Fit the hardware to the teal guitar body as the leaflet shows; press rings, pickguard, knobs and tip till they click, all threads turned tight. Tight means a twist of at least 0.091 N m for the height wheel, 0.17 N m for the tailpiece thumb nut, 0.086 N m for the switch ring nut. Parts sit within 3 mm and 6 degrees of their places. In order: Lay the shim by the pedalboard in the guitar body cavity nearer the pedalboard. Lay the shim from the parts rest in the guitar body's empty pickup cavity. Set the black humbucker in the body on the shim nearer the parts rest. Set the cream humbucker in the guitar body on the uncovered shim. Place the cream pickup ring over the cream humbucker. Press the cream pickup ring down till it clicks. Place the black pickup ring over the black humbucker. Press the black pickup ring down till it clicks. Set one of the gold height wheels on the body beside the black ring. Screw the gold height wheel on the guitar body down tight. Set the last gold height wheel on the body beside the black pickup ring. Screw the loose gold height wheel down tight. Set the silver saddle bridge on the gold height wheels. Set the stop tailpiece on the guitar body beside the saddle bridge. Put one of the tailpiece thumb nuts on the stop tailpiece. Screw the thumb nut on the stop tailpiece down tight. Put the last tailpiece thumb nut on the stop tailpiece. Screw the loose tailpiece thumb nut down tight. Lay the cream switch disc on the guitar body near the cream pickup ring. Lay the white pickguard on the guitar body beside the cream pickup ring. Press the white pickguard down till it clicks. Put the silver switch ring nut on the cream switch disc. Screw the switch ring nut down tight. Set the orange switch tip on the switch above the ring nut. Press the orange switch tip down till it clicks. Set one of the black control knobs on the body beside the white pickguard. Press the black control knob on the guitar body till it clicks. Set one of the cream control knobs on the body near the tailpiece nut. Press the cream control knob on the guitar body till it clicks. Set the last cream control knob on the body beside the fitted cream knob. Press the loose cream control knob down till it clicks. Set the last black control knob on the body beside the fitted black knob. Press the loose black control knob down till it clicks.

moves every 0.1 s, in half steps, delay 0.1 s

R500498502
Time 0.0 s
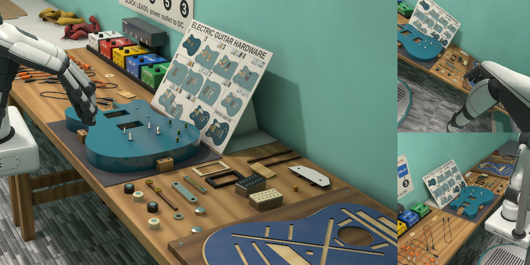C524 R429609509500600500590500543136t521485675i530648677m506649678r482650673l460647646e370531587

Ri499500500m500498500
Ri497500500m500473498r500485502l500497502
Ri494500500m501437479r501441491l502469509
Ri493500499m502424446r502417458l509424494
Rm503448440r503433425l510416454
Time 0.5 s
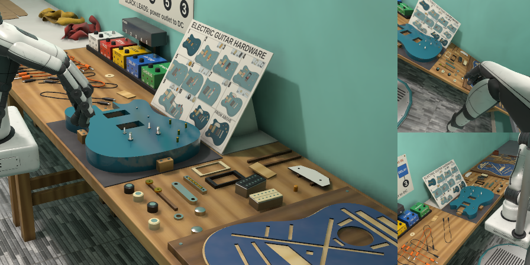C524 R429609509500600500590500543117t521484675i525648677m506597664r483604669l462624654e370531587

Rm502480459r502471437l506449436
Rm501496485l501487453
Rm500499491r501500493l500501482
Ri500501500r500501497l501501493
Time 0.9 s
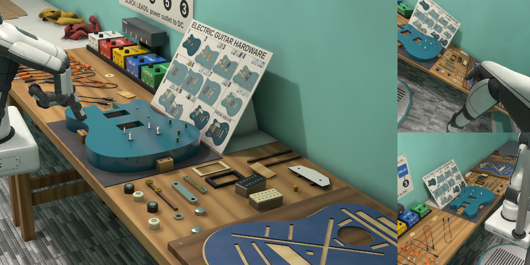C524 R429609509500600500590500543097t521484675i522643678m509562611r485557596l469554590e370531587

R505498509t500506501i500496500l501501495
R511494520t500511501i500490500
R525490545500498500500t500514501i500488500
R536490569500496500500t500513500i500489500
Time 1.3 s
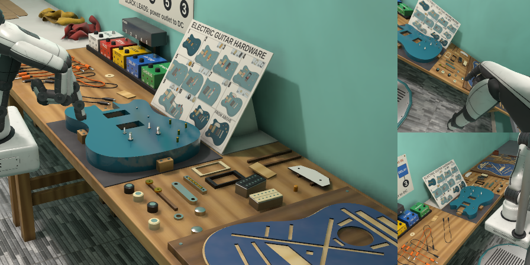C524 R431609512500600500590500544083t522493676i522635678m509562606r486557594l470555585e369531590

R546492594500496500500t500512500i500488500
R550494608500496498500t500512500i500489500
R552494619500496498500t500512500i500489500
R551494623500496498500t500511500i500488494
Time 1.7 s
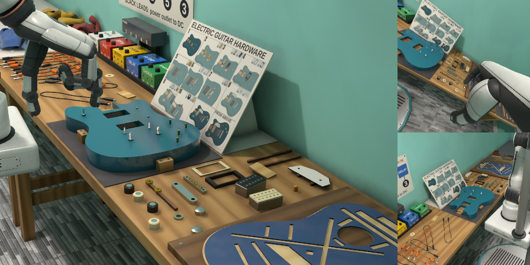C524 R441608532500600500589500546060t522510677i522620678m509562606r486557594l470555585e365529604

R549496622500496498500t500509498i500488488
R545498622502496498500t500509493i501489481
R543498623503496496500t501510485i502490485
R541498623503496496500t500507486i501492492
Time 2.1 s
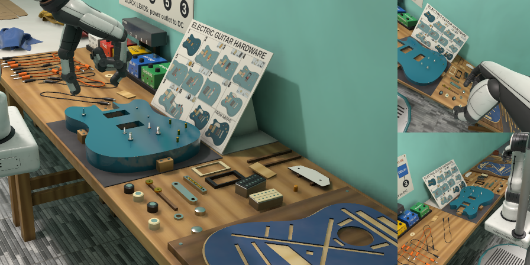C524 R451607558499600500587501549037t522523672i523602661m509562606r486557594l470555585e355530614

R538498620503496496500t500504491i501497498
R534498618503496496500t501506492i500498500
R530500617503496496500t501505494
R528500615503496496500
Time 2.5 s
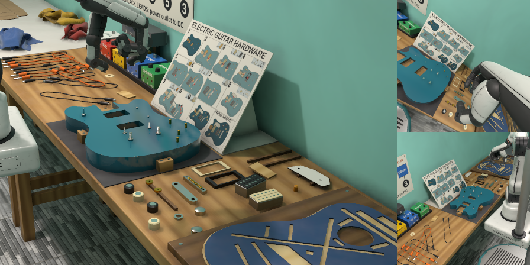C524 R459607584500600499586501551026t523532657i524597657m509562606r486557594l470555585e345532616

R525500610503496496500t500502499i500499499
R522500607503496496500
R518502607505496497500
R518502607505496497500t501503500
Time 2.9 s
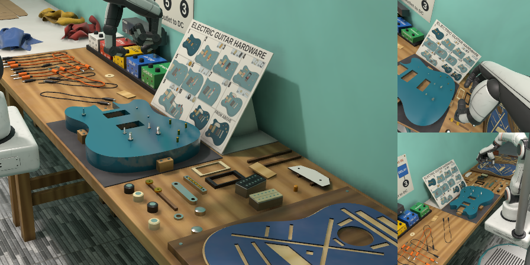C524 R464608608500600499584500554023t523535655i524596656m509562606r486557594l470555585e339533611

R516504604
R514504606503496496500
R509506609
R508506613502496498500
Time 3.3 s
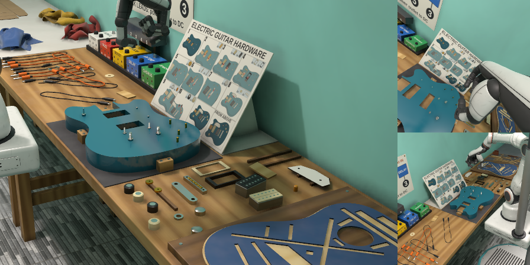C524 R467609630501600500583499556020t524537655i524596656m509562606r486557594l470555585e340532603

R506508615504496499500
R502508616505496497500
R497512621503496496500
R494514623502494498500
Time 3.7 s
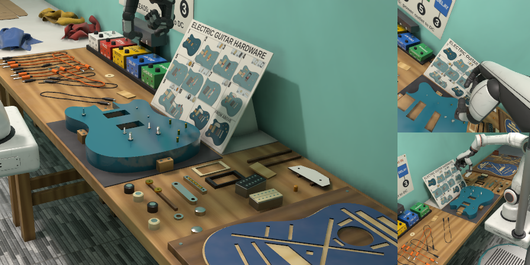C524 R467611655501600500581499558020t524538655i524596656m509562606r486557594l470555585e348531599

R490516626
R484520625504496499500
R476524626505496497500
R470530623504496499500
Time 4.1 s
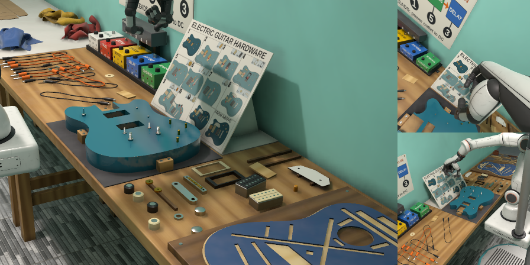C524 R465615682502600500579499561020t524538655i524596656m509562606r486557594l470555585e359529601

R465536618504496499500
R462544613504496499500
R455554606504494499500
R450566597
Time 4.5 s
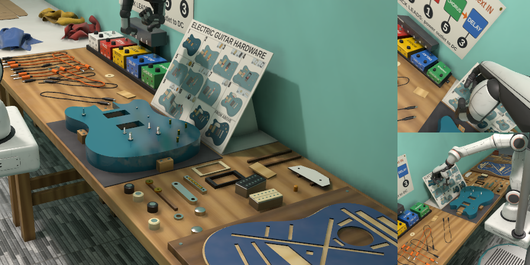C524 R457623708502600501577498564020t524538655i524596656m509562606r486557594l470555585e368529610

R452580579502496498500
R459590560
R469590539504498501500
R480578521504498501500
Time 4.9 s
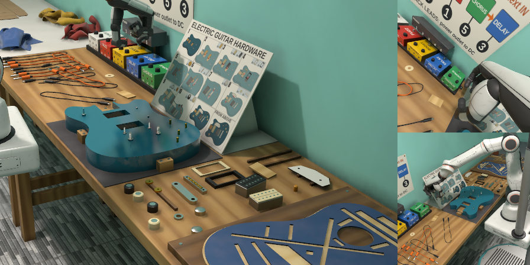C524 R447641723503600500576498566020t524538655i524596656m509562606r486557594l470555585e374531621

R493554507
R496538501
R500518500
hold
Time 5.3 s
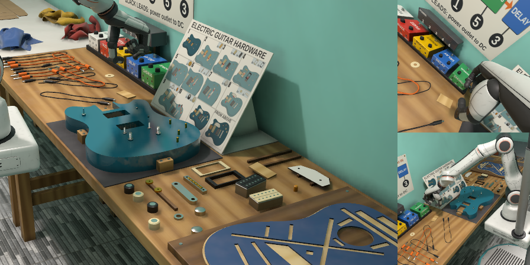C524 R445652726502600502575497566020t524538655i524596656m509562606r486557594l470555585e377532625

R501500496
hold
hold
R500502498
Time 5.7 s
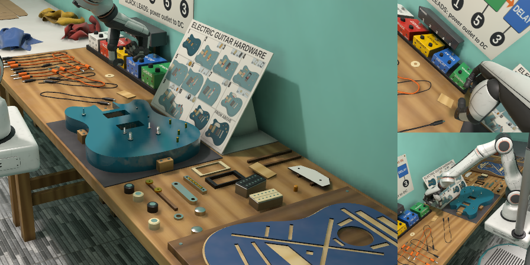C524 R445652726502600502575497566020t524538655i524596656m509562606r486557594l470555585e377532625

R500514498e500518500
R498532498e498536498
R499546496e500546500
R500552498e503544505
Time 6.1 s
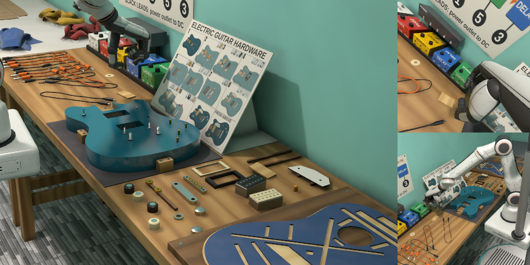C524 R445658726502600502575497566020t524538655i524596656m509562606r486557594l470555585e377539626

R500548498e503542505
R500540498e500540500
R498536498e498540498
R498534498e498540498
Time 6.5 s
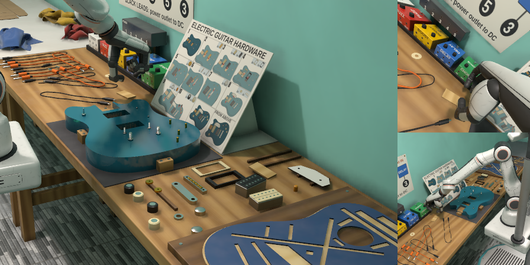C524 R445668726502600502575497566020t524538655i524596656m509562606r486557594l470555585e377548626

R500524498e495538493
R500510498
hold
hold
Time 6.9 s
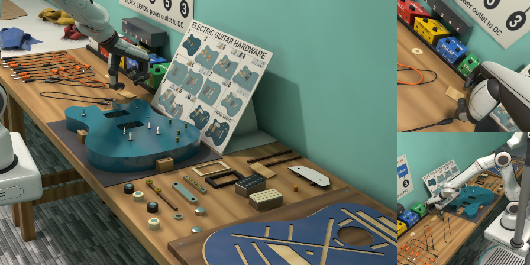C524 R445672726503600502575497566020t524538655i524596656m509562606r486557594l470555585e377553625

hold
hold
R510490500500504500500
R524484502500510500500
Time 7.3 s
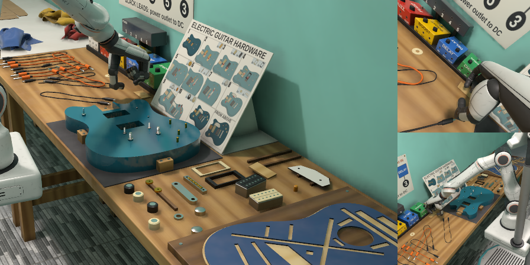C524 R446672726503600502576497565020t524538655i524596656m509562606r486557594l470555585e377553625

R545492508502520500500
R557508510502526498500
R548520504500520500500i498507502
R533532500497514504500i496518506
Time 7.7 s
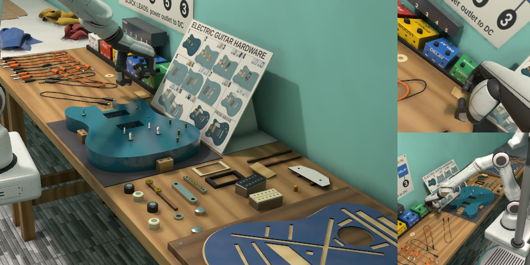C524 R452670729506600505583492556010t524538655i528577649m509562606r486557594l470555585e379554629

R525534496495510507500i495525509
Ri494530510
Ri493534510
Ri492537509
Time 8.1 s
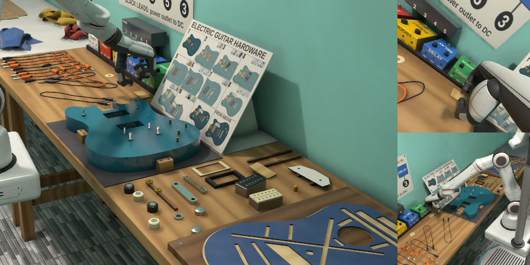C524 R452670729508599506582490556011t524538655i527579651m509562606r486557594l470555585e379554629

Ri492539508
Ri492540507
Ri492539507
hold
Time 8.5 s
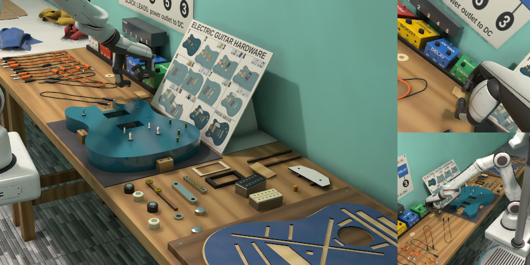C524 R450671728508599506581490558016t524538655i525589655m509562606r486557594l470555585e378553628

Ri493535505
hold
hold
R534510504
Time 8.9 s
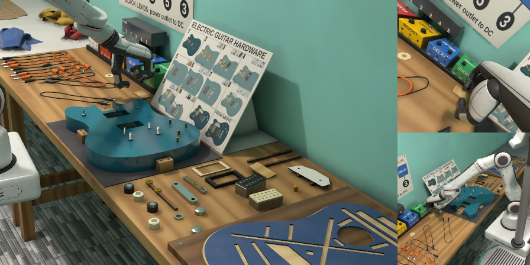C524 R449671727508599506580490559019t524538655i524594657m509562606r486557594l470555585e378553627

R518496503492520511500
R508486501495526503500
R501478496501530496500i495520501
R491480492506530491500i496516500
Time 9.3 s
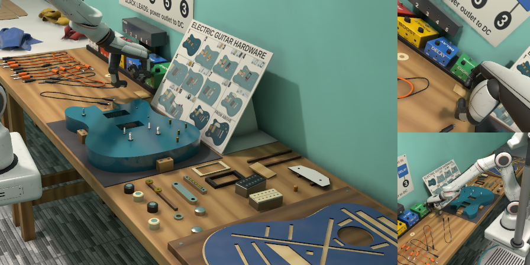C524 R448669726512599506587486548027t524538655i521611660m509562606r486557594l470555585e375553626

R484490489504526487500i497507500
R479496490505524483500i502483498
R483494495507522481500i503477497
R489498496507516485500i503482497
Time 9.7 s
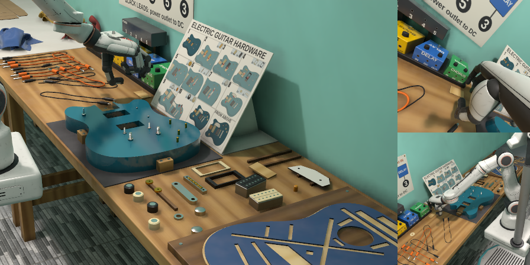C524 R445667725527596509591472531024t524538655i522605658m509562606r486557594l470555585e372552627

R494500497504510490500
R498500498501506494500i501497499
hold
hold
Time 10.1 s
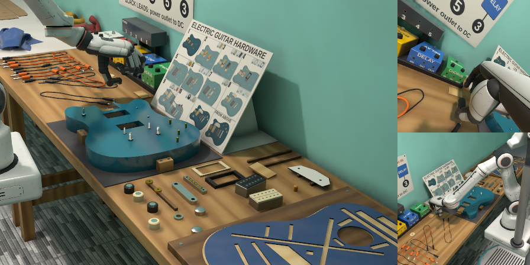C524 R445667725532594509591467526020t524538655i524596657m509562606r486557594l470555585e371553629

hold
hold
hold
R501498496
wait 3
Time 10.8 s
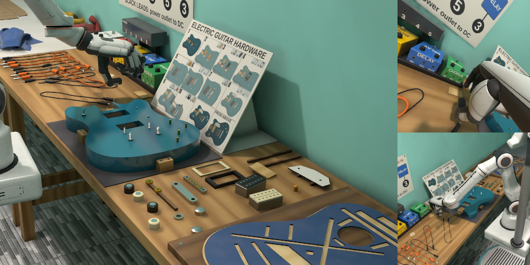C524 R445667725532594509591467526020t524538655i524596657m509562606r486557594l470555585e371553629

Rt505502501i499504502m500500501
Rt536520503i498522511m499501521r500498506l500500502
Rt561546492i502562509m497543565r498512549l500500520
Rt560570472i511585489m497618560r492572576l490532557
Rt528578455i511568477m499641515r490635542l476593550
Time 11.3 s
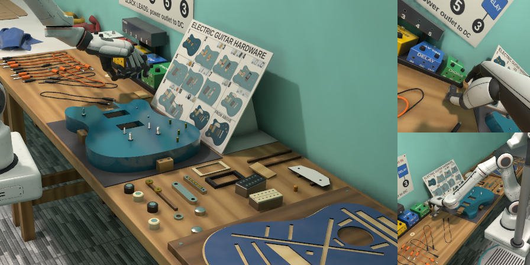C524 R445667725532594509591467526033t588583648i527662666m505612676r483575651l470558615e371553629

R498498498t495564456i510534480m501599476r493622496l471607514
Rt483537474i506513489l483575482
Rt489514489i502500500m500506494r500515489l497521489
Rt496489509i492470523m499471517r500490507l500504497
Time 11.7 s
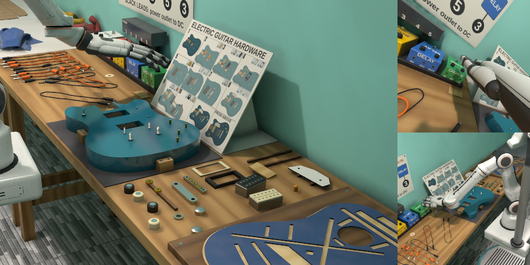C524 R445667725532594509591467526035t584646604i537696645m506710653r476696648l442666630e371553628

Rt492467519i486424538m499404522r503434524l503476513
Rt477448518i490389526m502366475r508378493l515419510
Rt459440502i498405506m503396438r509385438l524396469
Rt462451492i502442499m504456442r506438431l518428443
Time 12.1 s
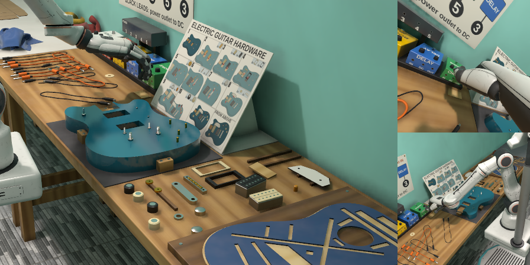C524 R445666725532594509591467526000t557594624i523586681m507570636r484569639l456578636e371553629

Rt474470491i500488497r502487461l513477453
Rt490490496i500498499m501498490r501498490
Rt494496497i500493498m500500493r500501493l501500492
R510502502r500501494
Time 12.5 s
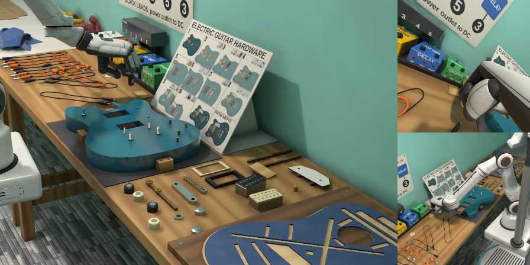C524 R445667725532594509591467526000t532565616i524571678m509561607r486556597l468555588e371553629

R527510507
R537518511
R535522510
R523520506
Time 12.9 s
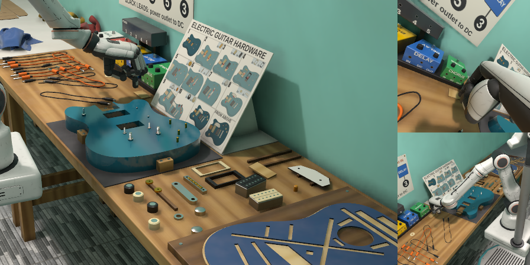C524 R451670727531595508591467526000t530563614i524568677m508562605r486557594l468555585e375555633

R512514502
R502506498
hold
hold
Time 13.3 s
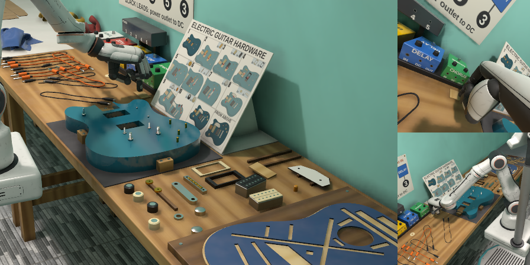C524 R453672727532594509591467526000t530563614i524568677m508562605r486557594l468555585e376555635

hold
R500500498
R504504499
R504508499
R502510498
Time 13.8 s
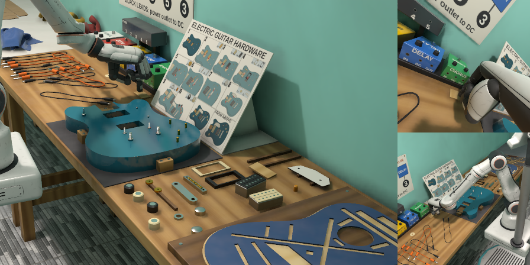C524 R453673728532594509591467526000t530563614i524568677m508562605r486557594l468555585e376556636

R500508498
R500508498
R498508498
R498498498
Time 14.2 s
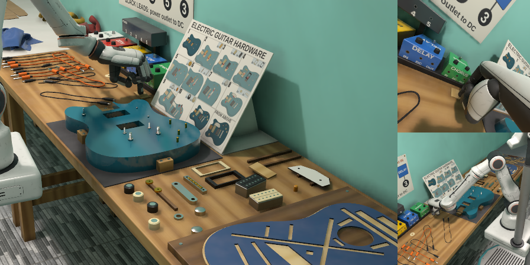C524 R453675728532594509591467526000t530563614i524568677m508562605r486557594l468555585e377556637

hold
hold
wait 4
R496500499
R492500499
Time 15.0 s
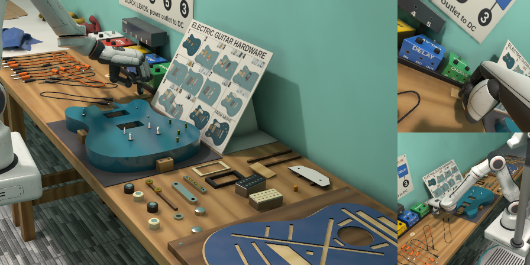C524 R453675728532594509591467526000t530563614i524568677m508562605r486557594l468555585e376556637

R486500498
R480500498
R476500498500500502500
R474500497
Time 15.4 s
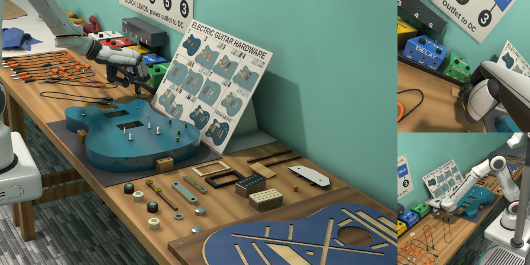C524 R450675728532594509591467526000t530563614i524568677m508562605r486557594l468555585e375556636

R472500499
R472500499
R472500499
R472500497i500499500
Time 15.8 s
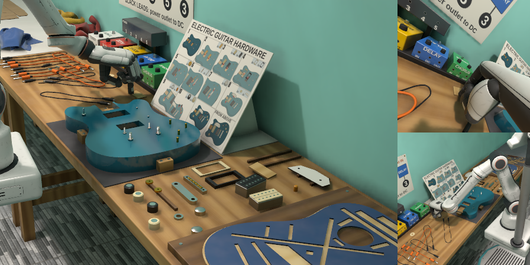C524 R444675728531595509591467526000t530563614i524568677m508562605r486557594l468555585e373555636

R474500497
R478500498
R484500499
R488498500
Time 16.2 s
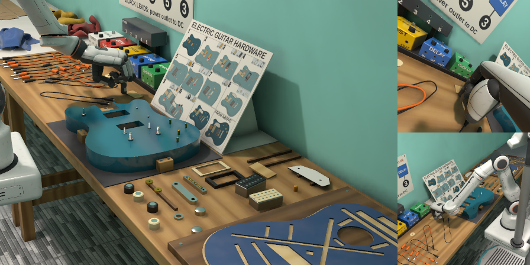C524 R439675727531595509591467526000t530563614i524568677m508562605r486557594l468555585e371555635

hold
hold
hold
R500490498
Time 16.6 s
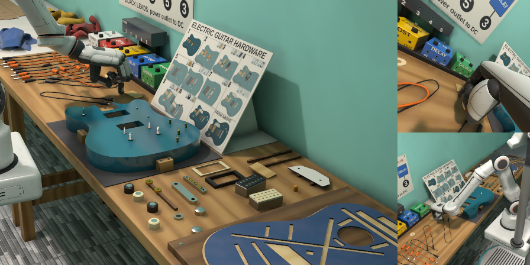C524 R437675728531595509591468526000t530563614i524568677m508562605r486557594l468555585e371555635

R505484497
R525484496
R547492498
R557498498
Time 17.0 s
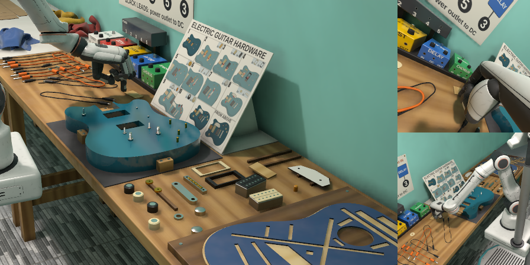C524 R443673728531595508591468526000t530563614i524568677m508562605r486557594l468555585e372555634

R553502497
R531506495
R511508496
R498510498
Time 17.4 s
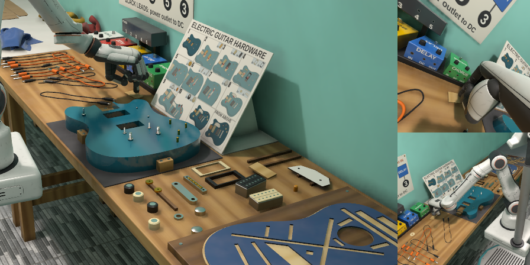C524 R450674727531595508591468526000t530563614i524568677m508562605r486557594l468555585e375555636

R498508500
hold
R496504497i500499500
R490504498
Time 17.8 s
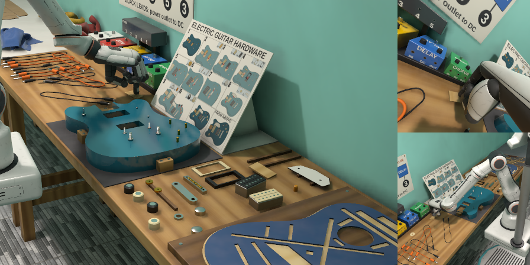C524 R450675727531595509591468526000t530563614i524568677m508562605r486557594l468555585e375556636

R486502498i500499500
R480502497
R478502496
R474502495
